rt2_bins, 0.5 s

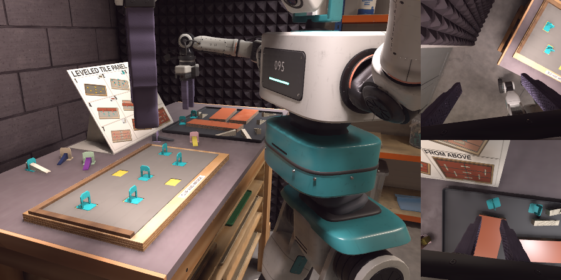R 232 -668 987, 0 1 -100, -60 -80 -1, 40. L 458 268 1192, 0 0 -100, 0 -100 0, 128. Base. Camera 475 686 1277, -23 -92 -31, -97 24 -1

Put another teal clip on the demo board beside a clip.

0 97 48 124 128 128 128 175 128 128 128 128 128 128 0 128 128 128
